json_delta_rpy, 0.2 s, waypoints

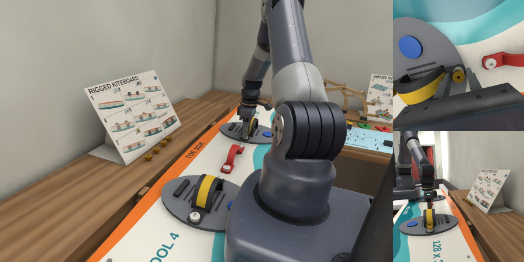R 269 -456 51, 0 0 -100, -3 100 0, 38. Base. Camera 83 482 477, 37 -83 -42, -91 -42 3

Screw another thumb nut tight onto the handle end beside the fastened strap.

{"arm": {"position": {"x": 8.4, "y": 3.5, "z": 18.4}, "rotation": {"roll": 0.1, "pitch": 0.0, "yaw": 4.5}}}
